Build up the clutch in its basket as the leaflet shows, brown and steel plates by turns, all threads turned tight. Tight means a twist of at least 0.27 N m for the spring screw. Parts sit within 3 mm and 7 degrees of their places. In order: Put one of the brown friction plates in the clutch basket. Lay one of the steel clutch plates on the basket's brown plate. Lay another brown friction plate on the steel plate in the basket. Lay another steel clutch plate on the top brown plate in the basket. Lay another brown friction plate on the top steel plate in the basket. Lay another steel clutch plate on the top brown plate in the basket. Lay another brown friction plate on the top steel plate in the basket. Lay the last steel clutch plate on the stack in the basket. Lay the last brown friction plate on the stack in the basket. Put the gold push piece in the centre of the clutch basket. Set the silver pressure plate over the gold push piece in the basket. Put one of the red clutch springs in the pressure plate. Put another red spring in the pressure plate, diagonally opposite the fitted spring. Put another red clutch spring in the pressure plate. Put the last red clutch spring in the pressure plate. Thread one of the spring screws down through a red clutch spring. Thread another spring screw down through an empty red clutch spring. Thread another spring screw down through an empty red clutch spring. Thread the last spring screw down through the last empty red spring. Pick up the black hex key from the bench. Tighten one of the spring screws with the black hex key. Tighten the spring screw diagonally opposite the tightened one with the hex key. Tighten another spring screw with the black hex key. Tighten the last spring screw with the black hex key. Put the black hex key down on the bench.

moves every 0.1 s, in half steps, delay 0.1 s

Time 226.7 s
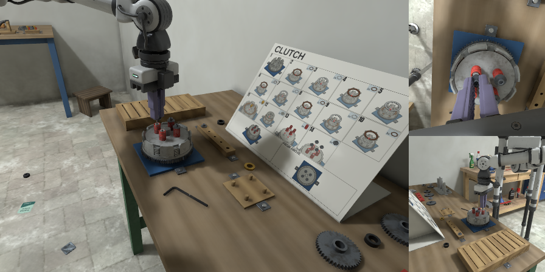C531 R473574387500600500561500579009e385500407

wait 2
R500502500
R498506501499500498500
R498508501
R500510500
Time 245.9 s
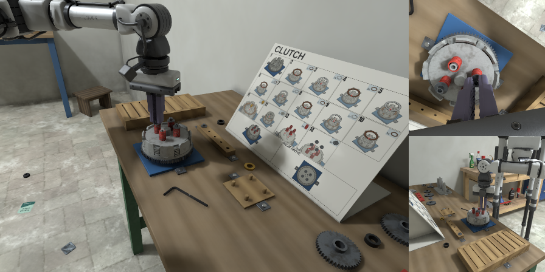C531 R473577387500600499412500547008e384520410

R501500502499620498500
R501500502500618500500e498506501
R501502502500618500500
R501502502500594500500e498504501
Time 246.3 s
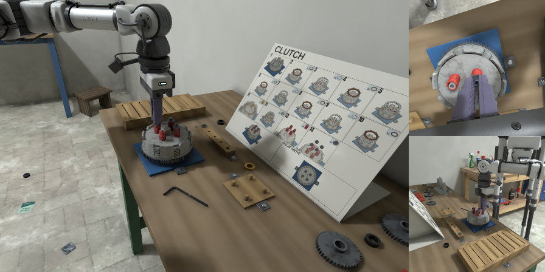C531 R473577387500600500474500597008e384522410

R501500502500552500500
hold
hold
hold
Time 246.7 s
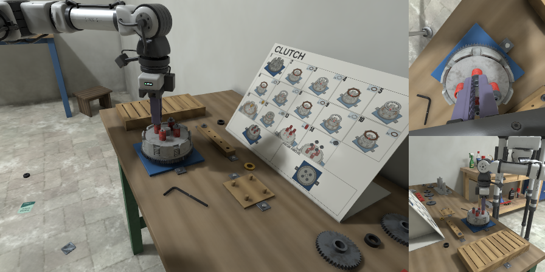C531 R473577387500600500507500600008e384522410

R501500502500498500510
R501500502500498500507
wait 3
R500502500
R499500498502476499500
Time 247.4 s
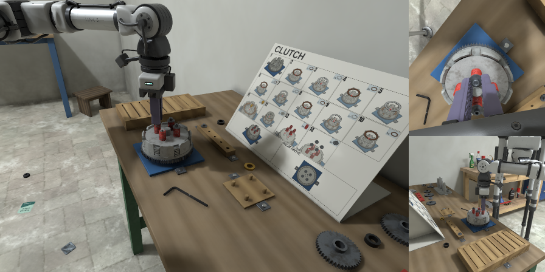C531 R473577388500600500507500600015e384522410

R499500498502432499500e497492499
R500500500500396500500
R500500500500382500500
R500500500500382500500e496494500
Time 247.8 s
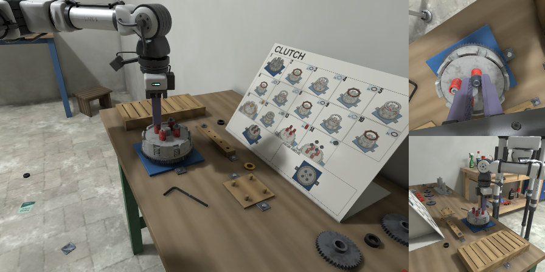C531 R473577388500600500459500591015e384521410

R500500500500382500500
R500500500500382500500e497486499
R500500500500380500500
R500500500500380500500
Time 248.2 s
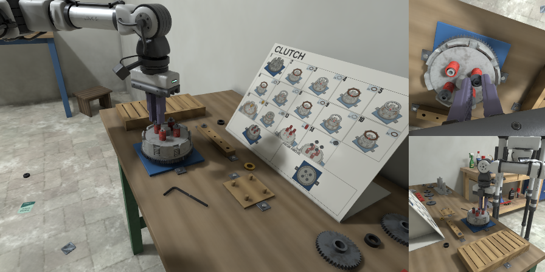C531 R473577388501600500405501533015e384519410

R500500500500380500500e502490499
R500500500500382500500
R500500500500382500500e497486499
R500502500500382500500
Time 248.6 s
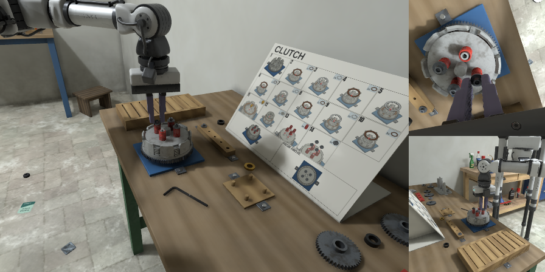C531 R473577388501600500412501453015e383518410

R500500500500382500500e499482498
R500500500500380500500
R500498500500380500500
R500500500498380501500e502488499
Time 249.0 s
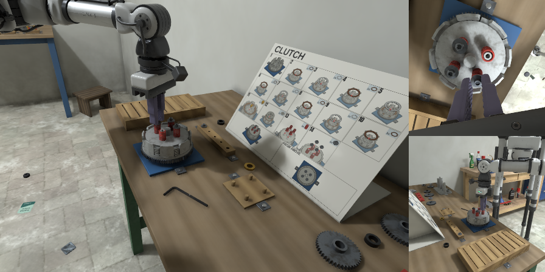C531 R473577388501600500474501403015e383515410

R500500500500382500500
R500500500500382500500
R500500500500382500500e499486498
R500500500500380500500
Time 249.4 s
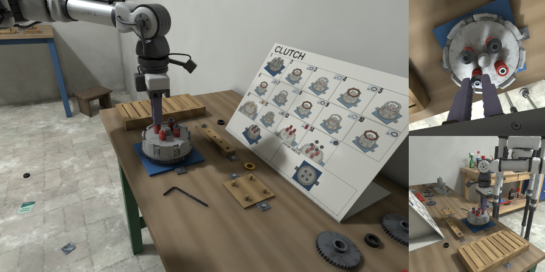C531 R473577388501600500553500415015e384513409

R500500500500380500500e501480497
R500500500500382500500
R500500500500382500500e501482497
R500500500500382500500
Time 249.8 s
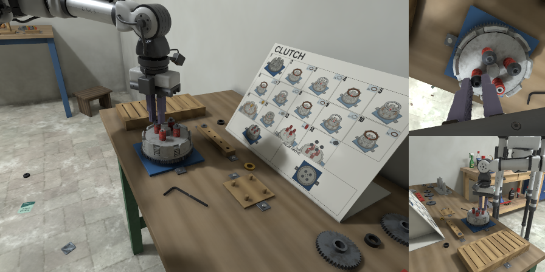C531 R473577388501600501598499480015e384509409

R500500500500380500500e501480497
R500500500500380500500
R500500500500382500500e498476496
R500500500500406500500
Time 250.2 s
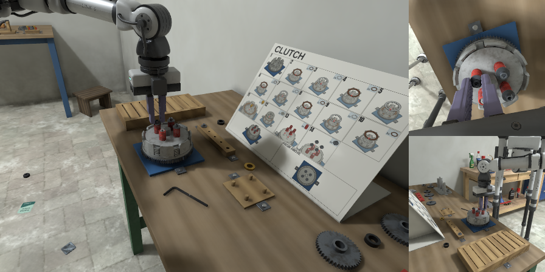C531 R473577388500600501581499559015e385505408

R500498500499448498500
hold
R500500500
hold
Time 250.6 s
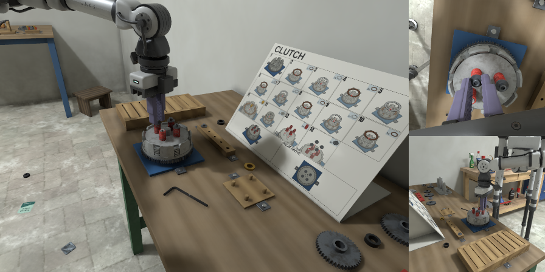C531 R473577388501600500558499582015e384504408

R500500500501502502485
R500500500
R500500500500500500500
hold
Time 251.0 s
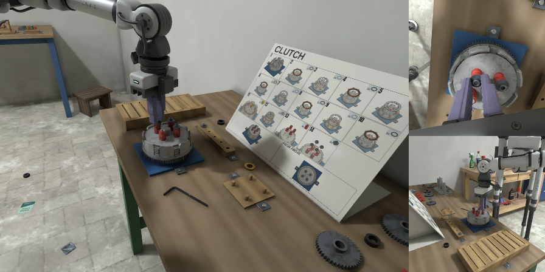C531 R473577387500600500558500581009e385504408

hold
hold
R501500502500508500500
R501500502500546500500
R501500502500588500500e499514503
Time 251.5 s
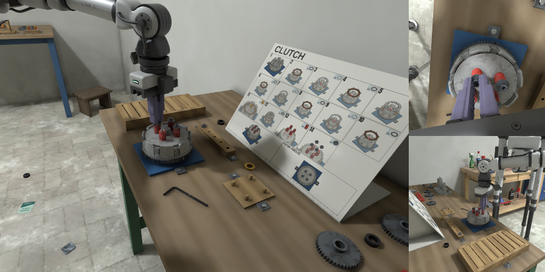C531 R473577387500600500561500579009e384505408

R501500502500612500500
R501500502500618500500e497516504
R501500502500620500500
R501500502499622498500e496516502
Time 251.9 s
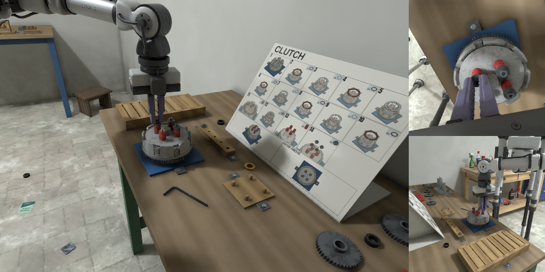C531 R473577387500600500599500516009e384509409

R501502502499620498500
R501502502502620499500e501514502
R501502502502620499500
R501500502502620499500e496512502
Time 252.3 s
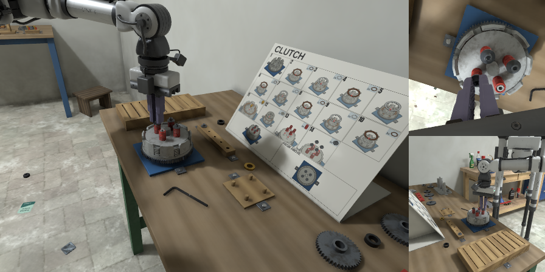C531 R473577387501600500579500439009e384512409

R501502502500620500500
R501502502500620500500e496510502
R501502502500620500500
R501502502499620498500e498514501
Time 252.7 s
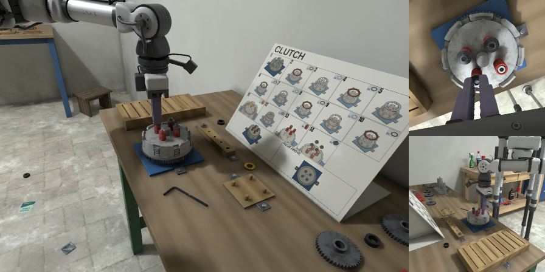C531 R473577387501600500509500400009e384515410

R501502502500620500500
R501502502499620498500e500508500
R501502502500620500500
R501502502499620498500
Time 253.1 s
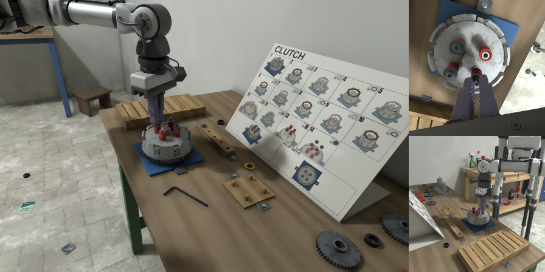C531 R473577387501600499433500425009e384517410

R501502502502620499500e503514501
R501502502501620497500
R501502502502620499500e498508501
R501502502500620500500
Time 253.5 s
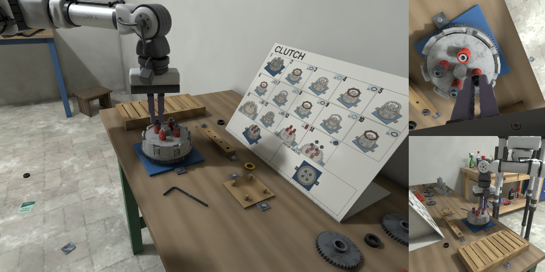C531 R473577388501600500400501498009e384520410

R501502502500620500500e498502501
R501502502500620500500
R501502502500620500500
R501502502500620500500e503508501
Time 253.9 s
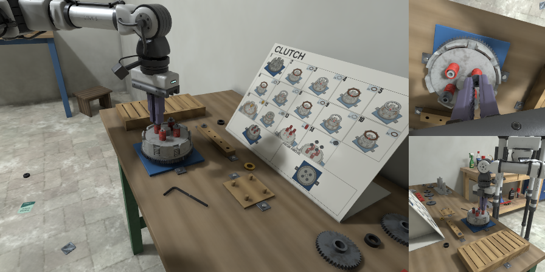C531 R473577387500600500430500571009e384521410

R501502502499620498500
R501502502499612498500e496506500
R501502502500574500500
R501502502500532500500
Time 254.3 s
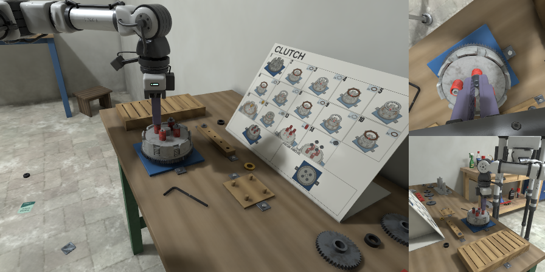C531 R473577387500600500500500600009e384522410

hold
hold
R501500502500500500510
hold
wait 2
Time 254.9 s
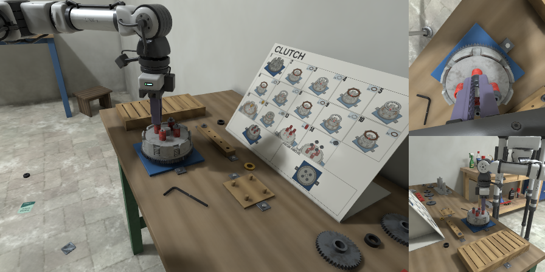C531 R473577387500600500507500600009e384522410

hold
hold
R499500498500492500500
R499500498500454500500
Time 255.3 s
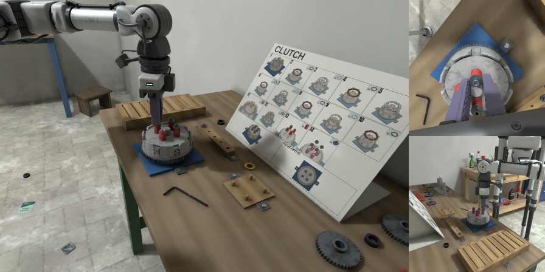C531 R473577388500600500505500600019e384522410

R500498500500414500500e497490499
R500496500500390500500
R500494500500384500500
R500494500500382500500e502490499
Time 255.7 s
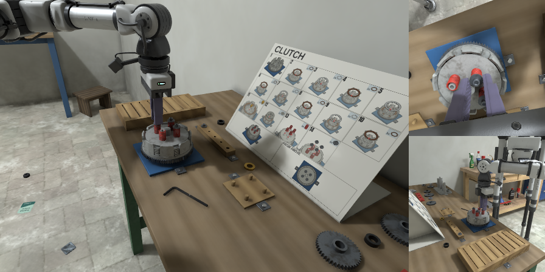C531 R473576388501600500442501582019e384521410

R500496500500382500500
R500496500501382502500e500484500
R500498500500382500500
R500496500500382500500e499484498
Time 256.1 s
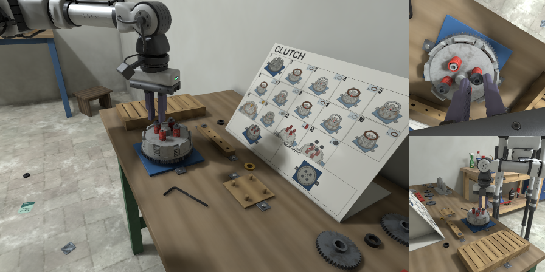C531 R473575388501600500401501514019e384518410

R500496500500382500500
R500496500500384500500e501478497
R500496500500384500500
R500496500500382500500
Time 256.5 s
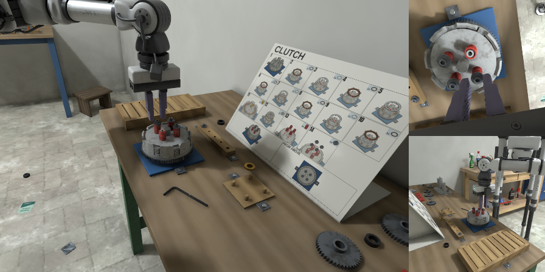C531 R473575388501600500421501438019e383515410

R500494500498382501500e499482498
R500496500498382501500
R500496500500384500500
R500496500500384500500e503480496
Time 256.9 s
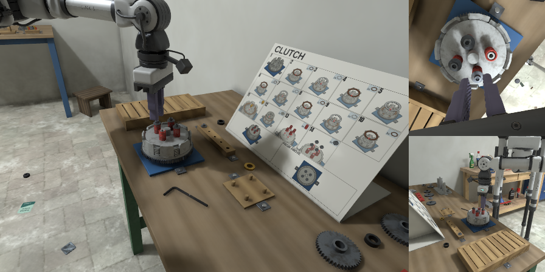C531 R473574388501600500491500400019e383512409

R500496500500382500500
R500496500500382500500e504476496
R500494500500390500500
R505488506500424500500
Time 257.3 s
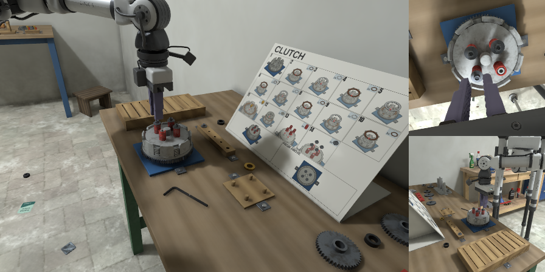C531 R473573388501600501564500423019e383508409

R513482512498458501500e511482499
R526486525498474501500
R537496537500470500500
R543508545500466500500
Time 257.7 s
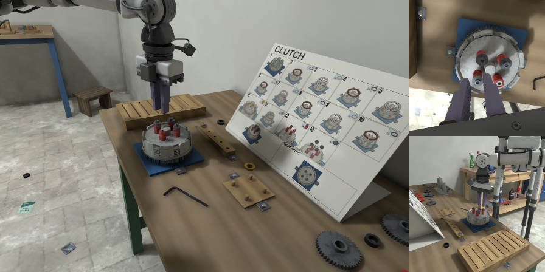C531 R477571392501600500582500443019e387505409

R546516546500464500500
R546522546500462500500
R546524546502462499500e543506505
R546528546502462499500e545508504
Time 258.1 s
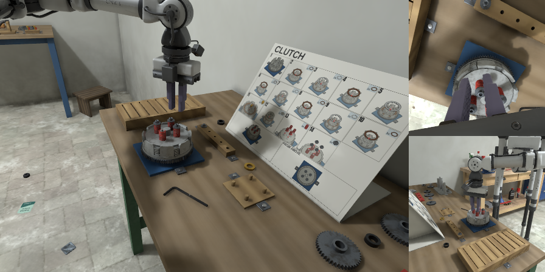C531 R486575401500600500594500466019e395507410

R546530546500462500500e545512504
R545536545500462500500
R544538547500462500500
R546544546502464499500
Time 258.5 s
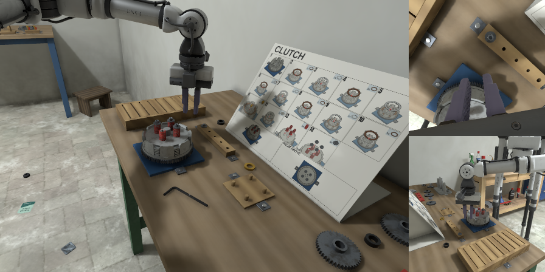C531 R495581411500600500600500492019e405511411

R543546545502464499500
R536544536502470499500
R527534527500478500500
R516518514500488500500
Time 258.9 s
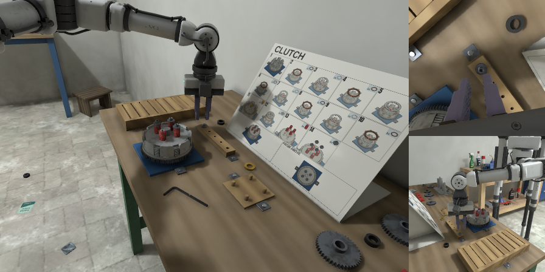C531 R503590418500600500599500513019e413517412

R505506506
hold
hold
R500508500e502494499
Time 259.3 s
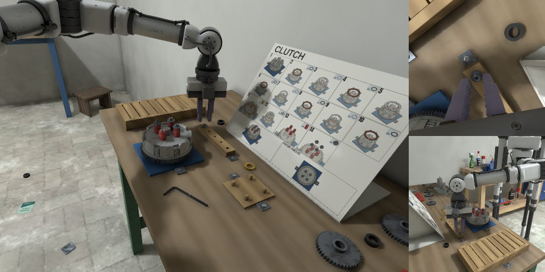C531 R504591419500600500599500515019e414518412

R500516500e500502500
R500522500e500506500
R500520500
hold
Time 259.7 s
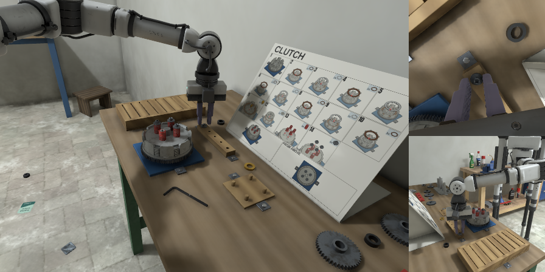C531 R504594419500600500599500515019e414518412

R500504500
hold
hold
R500500500500500500481
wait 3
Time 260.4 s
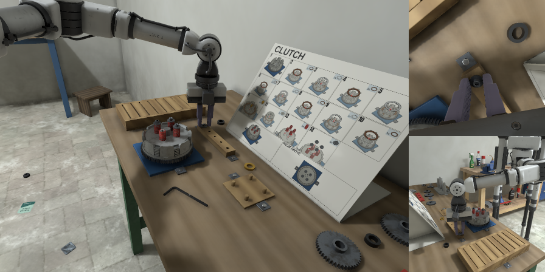C531 R504595419500600500599500515011e414519412

hold
hold
hold
hold
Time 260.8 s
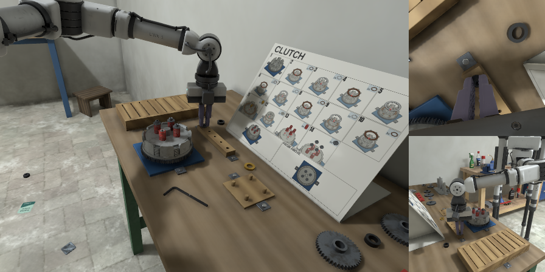C531 R504595419500600500599500515008e414519412

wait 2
R500494500
R500484500
R495460494500496500500
R486436480500490500500
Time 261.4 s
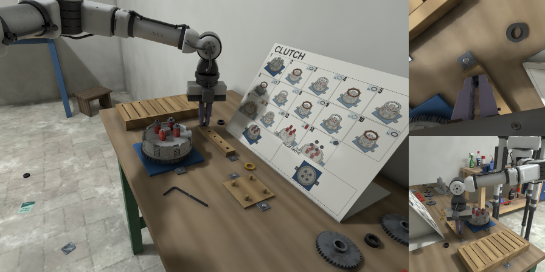C531 R503591419500600500599500516008e413517412

R476420461500482500500e465452497
R461420441500474500500e457442495
R451430426500466500500e452444493
R445440418500462500500e453450490
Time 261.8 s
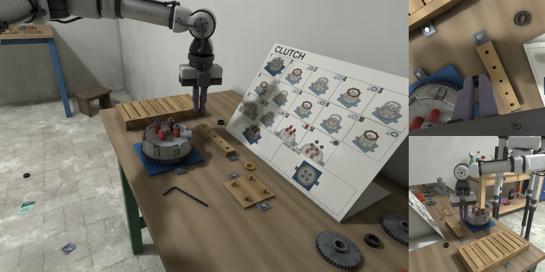C531 R496576408501600501595499532008e405507411

R443454414498460501500e452454489
R443468414498460501500
R443484414498460501500
R443502414499460503500
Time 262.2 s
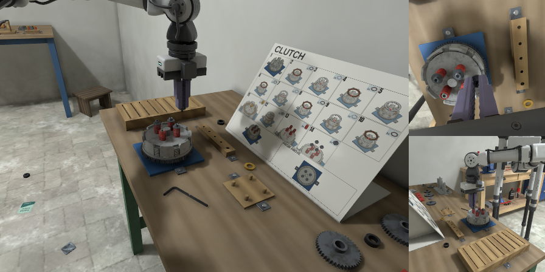C531 R485569391501600501582499557008e396499408

R451518426499464503500
R466528446500474500500e487492496
R480526470500484500500
R491516487
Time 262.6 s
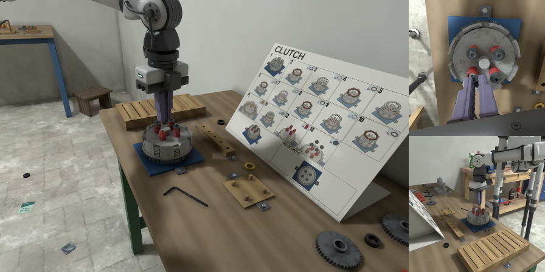C531 R477573380500600501570499572008e392497407

R498506496
hold
hold
hold
R500504500499500498500
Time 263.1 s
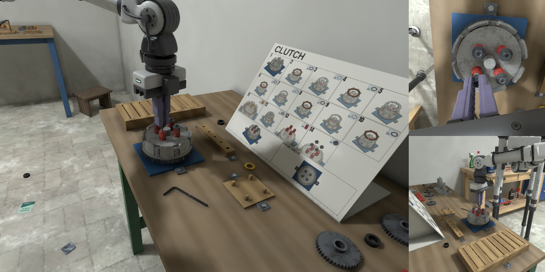C531 R477574379500600501569500572008e392497407

R500506500
R500506500
R502506499
R502508499
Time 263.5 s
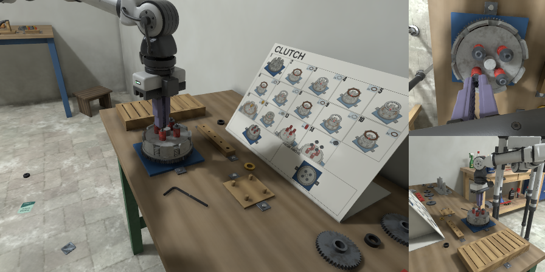C531 R477575379500600500569499572008e392498408

R500508500
R500506500
R500506500
R500500500
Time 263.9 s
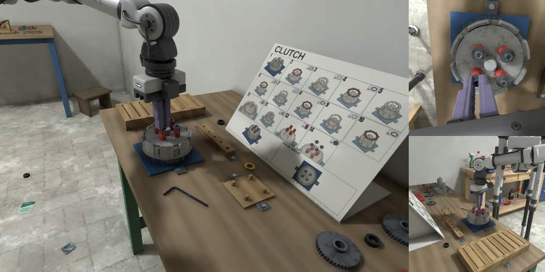C531 R477576379500600500569499572008e392498408

hold
hold
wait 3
R500500500500546500500
R500500500500592500500e496522506
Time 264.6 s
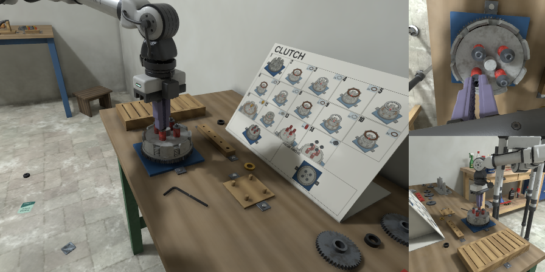C531 R477576379500600500570499571008e392499408

R501500502498616501500
R501500502498616501500e498522505
R501500502500618500500
R501500502500618500500e500518504
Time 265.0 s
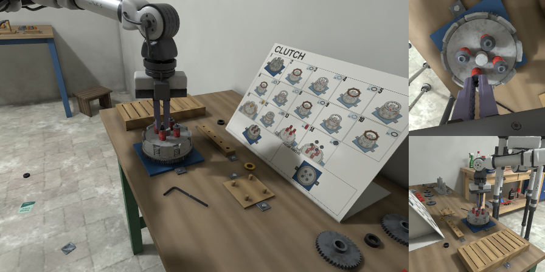C531 R477576379500600500600500501008e392504409

R501500502500618500500
R501500502500618500500e502518504
R501500502500618500500
R501500502500618500500e499516503
